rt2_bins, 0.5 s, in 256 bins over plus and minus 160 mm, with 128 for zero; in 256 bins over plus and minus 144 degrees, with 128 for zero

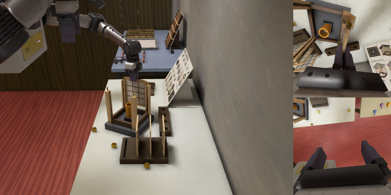R 319 -227 643, 0 0 -100, 9 -100 0, 94. L 468 321 258, 1 0 -100, 44 90 0, 5. Base. Camera 577 -1088 854, -3 89 -45, 100 2 -2

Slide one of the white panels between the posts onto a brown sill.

0 128 128 128 128 128 128 0 128 128 110 128 128 128 255 128 128 128
